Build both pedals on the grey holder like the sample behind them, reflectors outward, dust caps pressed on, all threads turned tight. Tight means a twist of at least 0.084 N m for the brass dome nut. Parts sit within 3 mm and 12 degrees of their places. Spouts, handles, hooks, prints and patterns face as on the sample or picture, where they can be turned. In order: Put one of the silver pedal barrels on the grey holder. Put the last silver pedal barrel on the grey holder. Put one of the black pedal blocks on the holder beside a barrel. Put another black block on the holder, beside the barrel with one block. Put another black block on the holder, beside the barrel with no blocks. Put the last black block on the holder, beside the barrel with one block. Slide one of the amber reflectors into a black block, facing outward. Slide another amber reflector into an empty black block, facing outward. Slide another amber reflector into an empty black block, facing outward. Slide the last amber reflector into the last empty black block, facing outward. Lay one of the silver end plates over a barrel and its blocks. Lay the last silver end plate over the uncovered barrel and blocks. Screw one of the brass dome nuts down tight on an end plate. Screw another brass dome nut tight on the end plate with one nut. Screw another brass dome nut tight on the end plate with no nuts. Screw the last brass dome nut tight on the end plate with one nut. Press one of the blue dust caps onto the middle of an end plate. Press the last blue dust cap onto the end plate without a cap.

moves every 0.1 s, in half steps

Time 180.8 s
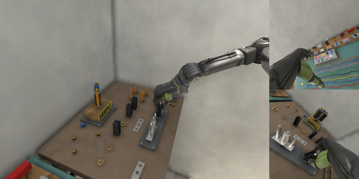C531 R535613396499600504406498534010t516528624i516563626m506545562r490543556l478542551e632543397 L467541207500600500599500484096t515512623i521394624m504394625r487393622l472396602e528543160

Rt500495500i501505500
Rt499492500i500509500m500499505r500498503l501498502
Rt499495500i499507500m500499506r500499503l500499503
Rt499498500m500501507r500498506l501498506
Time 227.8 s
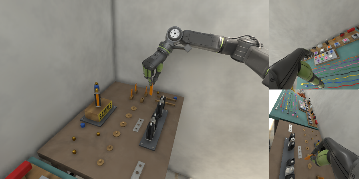C531 R524583399497600497419496442000t515539624i517553626m506545563r490542556l478542551e616544401 L467541207500600500599500484096t515512623i521394624m504394625r487393622l472396602e528543160

R512492435497462500500
R512496435499462501500
R512500435499464501500
R511508436499466501500
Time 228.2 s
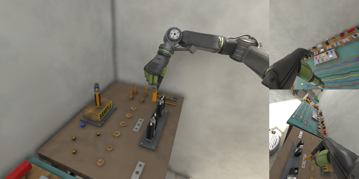C531 R527583385497600496438495421000t515539624i517553626m506545563r490542556l478542551e614544401 L467541207500600500599500484096t515512623i521394624m504394625r487393622l472396602e528543160

R510516443499470501500
R507522463500482500500
R505524483
R504516493
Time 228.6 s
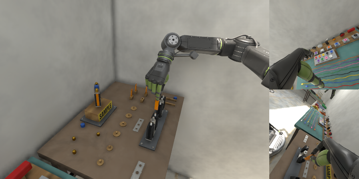C531 R528588377497600495451495413000t515539624i517553626m506545563r490542556l478542551e613544401 L467541207500600500599500484096t515512623i521394624m504394625r487393622l472396602e528543160

hold
hold
hold
Rt503511496r500501500
hold
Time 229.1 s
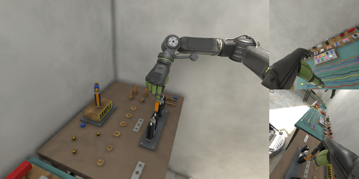C531 R528589377497600495450494413000t515539624i517553626m506545563r490543556l478542551e613544401 L467541207500600500599500484096t515512623i521394624m504394625r487393622l472396602e528543160

hold
hold
hold
R503498500
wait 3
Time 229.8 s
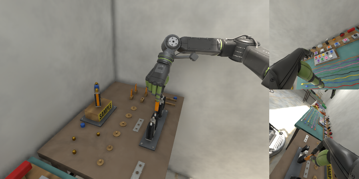C531 R528589377497600495450494413000t515539624i517553626m506545563r490543556l478542551e613544401 L467541207500600500599500484096t515512623i521394624m504394625r487393622l472396602e528543160

R501500499497500500500
R501504499494500500500
R503506500494500500500
R503508500
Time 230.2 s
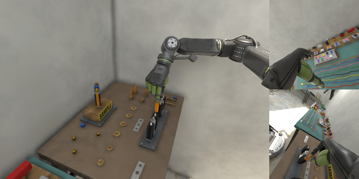C531 R528590377497600492450492414000t515539624i517553626m506545563r490543556l478542551e613544401 L467541207500600500599500484096t515512623i521394624m504394625r487393622l472396602e528543160

R501510499
R501510499
R501508499
R503508497
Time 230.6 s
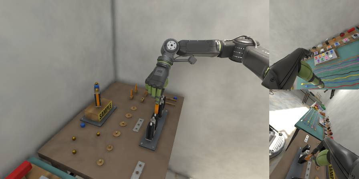C531 R528592377497600492450491414000t515539624i517553626m506545563r490543556l478542551e613544401 L467541207500600500599500484096t515512623i521394624m504394625r487393622l472396602e528543160

R503510497
R501510499
R501510499
R501508499
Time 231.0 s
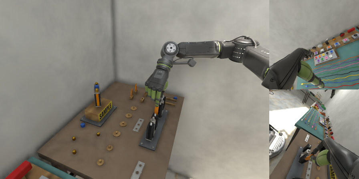C531 R528595377498600492450491414000t515539624i517553626m506545563r490543556l478542551e613544401 L467541207500600500599500484096t515512623i521394624m504394625r487393622l472396602e528543160

hold
hold
hold
R501508499
R501518499
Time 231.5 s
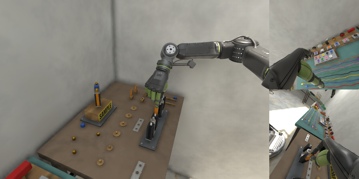C531 R528597377497600492450491414000t515539624i517553626m506545563r490543556l478542551e613544401 L467541207500600500599500484096t515512623i521394624m504394625r487393622l472396602e528543160

R501526499
R501528499
R503524500
R503516500500502503500
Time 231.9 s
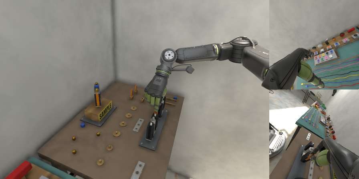C531 R528603377497600491450491414000t515539624i517553626m506545563r490543556l478542551e612544401 L467541207500600500599500484096t515512623i521394624m504394625r487393622l472396602e528543160

hold
R503500497
hold
R501498499
Rt502508498i501491497
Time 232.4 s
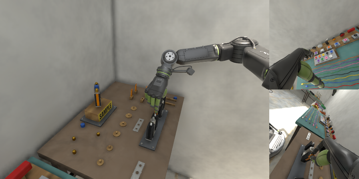C531 R528603377496600491450491414000t515539624i517553626m506545563r490543556l478542551e613544401 L467541207500600500599500484096t515512623i521394624m504394625r487393622l472396602e528543160

Rt501503499i501497499
Rt500499500i500501500
Rt500497500i500503500
Rt500495500i499505500
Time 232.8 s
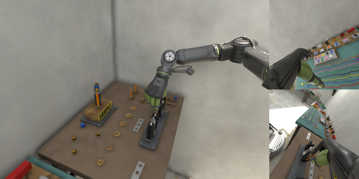C531 R528603377496600491450491414000t515537624i517555626m506545563r490543556l478542551e613544401 L467541207500600500599500484096t515512623i521394624m504394625r487393622l472396602e528543160

Rt500491500i498511499m500498504r500498503l500498503
Rt500495500i499508499m500499504r500497504l501497505
Rm500500505r500498506l501498506
Rm500500503
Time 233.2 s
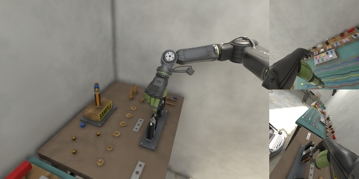C531 R528603377496600491450491414009t515530624i516564625m506544567r490540560l479539555e613544401 L467541207500600500599500484096t515512623i521394624m504394625r487393622l472396602e528543160

Rm500498505l500500504
Rr500500502l500500502
Rm500499504r500500502l500500502
R501494499r500500502
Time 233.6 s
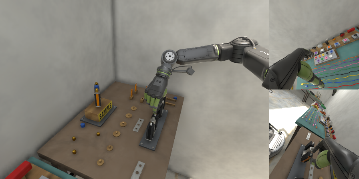C531 R528603377496600491450491414008t515530624i516564625m506542572r490540564l478539559e613544401 L467541207500600500599500484096t515512623i521394624m504394625r487393622l472396602e528543160

R501480501501506499500m500501502r500500502
R497464509501514499500
R491460527501524499500
R484464546501532499500
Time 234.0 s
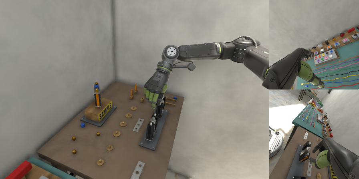C531 R527598379497600492444492418008t515530624i516564625m506543574r490540566l478539560e615544401 L467541207500600500599500484096t515512623i521394624m504394625r487393622l472396602e528543160

R479474557501536499500
R475484562501538499500
R473490563501538499500
R476494563501538499500
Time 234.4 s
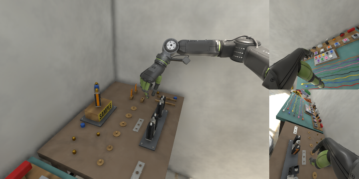C531 R521594393496600494421493439008t515530624i516564625m506543574r490540566l478539560e614544401 L467541207500600500599500484096t515512623i521394624m504394625r487393622l472396602e528543160

R476498563501538499500
R476500563501538499500
R476502563501538499500
R476506563503538497500
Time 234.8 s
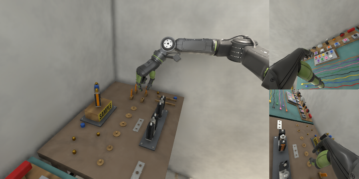C531 R515594407496600495407495463008t515530624i516564625m506543574r490540566l478539560e611544401 L467541207500600500599500484096t515512623i521394624m504394625r487393622l472396602e528543160

R478508561503538497500
R478510561503538500500
R478512561503538500500
R476514560503538497500
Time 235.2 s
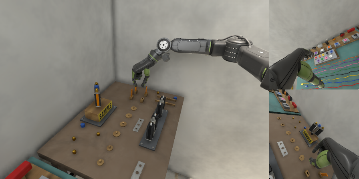C531 R511597419497600497401496488008t515530624i516564625m506543574r490540566l478539560e606544402 L467541207500600500599500484096t515512623i521394624m504394625r487393622l472396602e528543160

R476516560503538497500
R476518560503538497500
R479524557501538499500e459498500
R479528554503538500500e456498500
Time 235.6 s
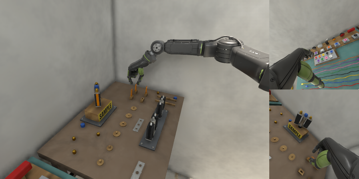C531 R504602434499600498402499519008t515530624i516564625m506543574r490540566l478539560e598545402 L467541208500600500599500484096t515512623i521394624m504394625r487393622l472396602e528543160

R480534550504534498500e453504497
R484542540503530497500e457510493
R491540524503518500500
R499534510
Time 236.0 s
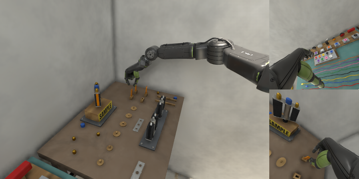C531 R500611443500600499408500539008t515530624i516564625m506543574r490540566l478539560e589546401 L467541207500600500599500484096t515512623i521394624m504394625r487393622l472396602e528543160

R501518501
R503504497500500500500
hold
hold
R501496499
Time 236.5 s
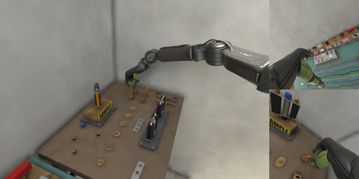C531 R500614443500600500408500540008t515530624i516564625m506543574r490540566l478539560e588547400 L467540207500600500599500484096t515512623i521394624m504394625r487393622l472396602e528543160

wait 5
R501496496
hold
hold
hold
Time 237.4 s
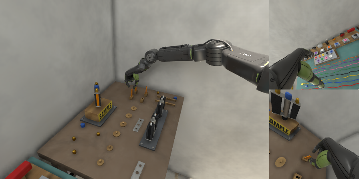C531 R500614443500600500408500540008t515530624i516564625m506543574r490540566l478539560e588547400 L467541208500600500599500484096t515512623i521394624m504394625r487393622l472396602e528543160

R503510497500502500500
R501522496500504500500
R501524496
R503518497
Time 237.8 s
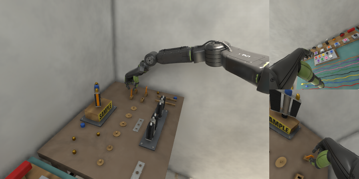C531 R500617443500600500409500541008t515530624i516564625m506543574r490540566l478539560e588548400 L467540208500600500599500484096t515512623i521394624m504394625r487393622l472396602e528543160

R503508497501500501500
hold
hold
R501496499
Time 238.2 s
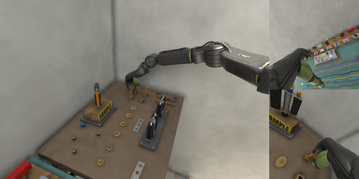C531 R501619443499600500409499541008t515530624i516564625m506543574r490540566l478539560e588549400 L467540208500600500599500484096t515512623i521394624m504394625r487393622l472396602e528543160

hold
hold
Rt500504500i500497500
hold
Rt500504500i500497500
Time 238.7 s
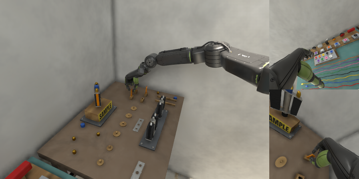C531 R500619443499600500409499541004t515534624i516562625m506543574r490540566l478539560e588549400 L467541208500600500599500484096t515512623i521394624m504394625r487393622l472396602e528543160

Rt500504500i500497500
Ri500497500
Rt500504500i500496500
Rt499504500i500496500
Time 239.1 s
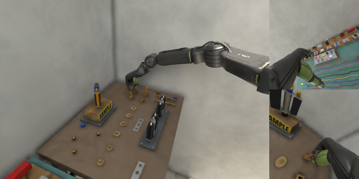C531 R500619443499600500409499541000t515538624i516558625m506543574r490540566l478539560e588549400 L467541208500600500599500484096t515512623i521394624m504394625r487393622l472396602e528543160

Ri500496500
Rt500504500i501496500
Rt500501499i500499499
Rt501506498i501495498m500500499r500500499l501500499
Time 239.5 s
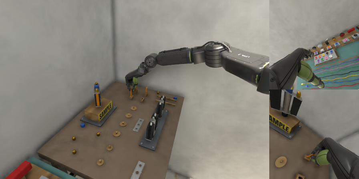C531 R500619443499600500409499541000t515539624i516556625m506543574r490540566l478539560e588549400 L467541207500600500599500484096t515512623i521394624m504394625r487393622l472396602e528543160

Rt501510496i501491496m500500497r500500497l501500497
R501496499i502490496
R501484499t501510497m500500497r500500497l501500497
R501468496m500500497r500500497l500500498
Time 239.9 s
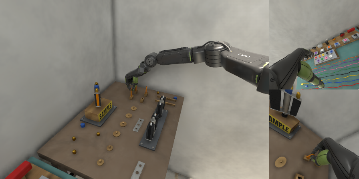C531 R500617443499600500409499541000t515541624i517555625m506543570r490540562l479539556e588548400 L467541208500600500599500484096t515512623i521394624m504394625r487393622l472396602e528543160

R503450494500492500500i501491497m500500497l500500498
R504438496500482500500m500500497r500500497l500500498
R508430491499474501500
R511430486499468501500m500500497r500501497l500501498
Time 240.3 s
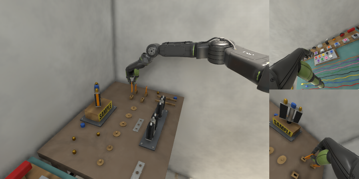C531 R501605442499600500404499528000t515541624i516555625m507544567r490540559l479540554e591546401 L467541208500600500599500484096t515512623i521394624m504394625r487393622l472396602e528543160

R514432477499464501500
R519434471499462501500m500500497l500501498
R522436465499462501500r499501499
R524440463499464501500
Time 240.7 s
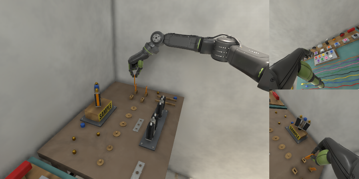C531 R505591436498600499400498500000t515541624i516555625m507544564r490541557l478541552e595544401 L467540208500600500599500484096t515512623i521394624m504394625r487393622l472396602e528543160

R529444458499464501500m500501499l500501499
R531450455499464501500m500501499r500501499
R531454452499464501500
R533458448499464501500
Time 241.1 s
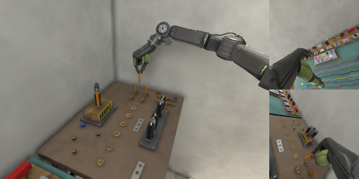C531 R511582428497600498403497477000t515541624i516555625m507545563r490542556l478542551e601542402 L467540208500600500599500484096t515512623i521394624m504394625r487393622l472396602e528543160

R534462447499464501500
R537466447500464500500
R538470442499462501500
R539476441499462501500
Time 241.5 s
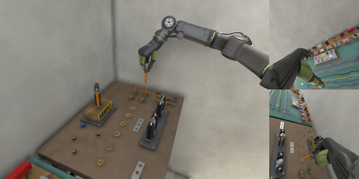C531 R520575415496600497415495448000t515541624i516555625m507545563r490542556l478542551e606542402 L467541207500600500599500484096t515512623i521394624m504394625r487393622l472396602e528543160

R539482441497464500500
R538488440497464500500
R538498440499464501500
R539508441499464501500
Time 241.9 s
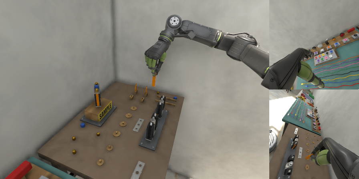C531 R528574403496600496432494427000t515541624i516555625m507545563r490542556l478542551e612543401 L467541207500600500599500484096t515512623i521394624m504394625r487393622l472396602e528543160

R538522445499464501500
R533536451500464500500
R525548465500468500500
R515552478499474501500
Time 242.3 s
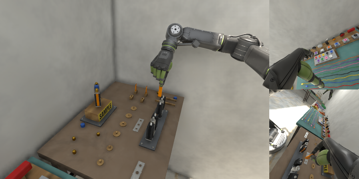C531 R534582394497600495452494412000t515541624i516555625m507545563r490542556l478542551e616543401 L467540207500600500599500484096t515512623i521394624m504394625r487393622l472396602e528543160

R508544488497486500500
R503532494
R503516497500500500500
hold
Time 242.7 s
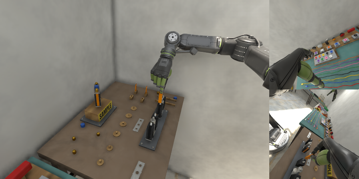C531 R535589393497600494456493410000t515541624i516555625m507545563r490542556l478542551e615543401 L467541208500600500599500484096t515512623i521394624m504394625r487393622l472396602e528543160

hold
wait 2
R501500499501500499500
R501502499507500496500
R503506500507500496500
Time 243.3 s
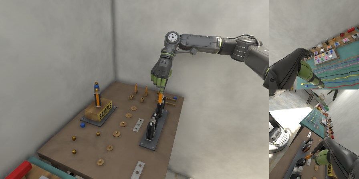C531 R535589393499600496456496410000t515541624i516555625m507545563r490542556l478542551e615543401 L467541207500600500599500484096t515512623i521394624m504394625r487393622l472396602e528543160

R501508499
R503508497
R503508497
R503510500
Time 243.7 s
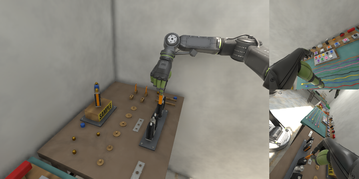C531 R535591393500600497456497410000t515541624i516555625m507545563r490542556l478542551e615543401 L467541207500600500599500484096t515512623i521394624m504394625r487393622l472396602e528543160

R501510499t502509497r500501500
R501510499
R503508497
R501508499
